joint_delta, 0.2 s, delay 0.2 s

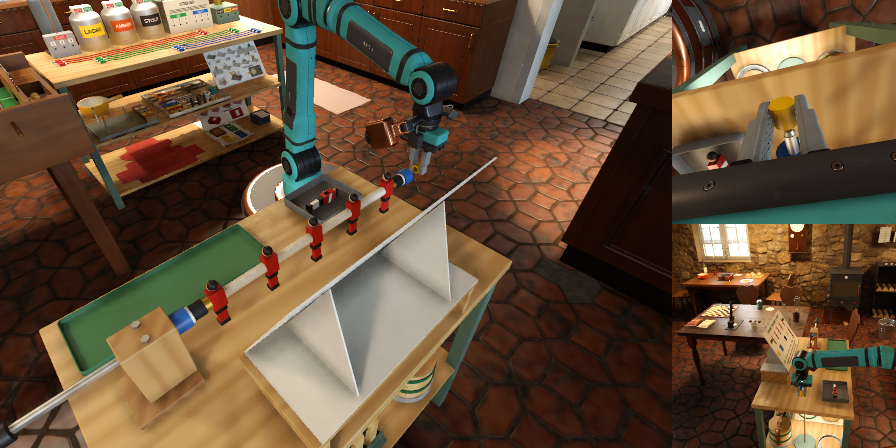R joints -38 2 101 0 77 82, 548 377 127, 0 0 -100, 70 71 0, 22. Base. Camera 1393 177 672, -75 -2 -66, -2 100 0

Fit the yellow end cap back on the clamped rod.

R526504496500500474490 B500500500
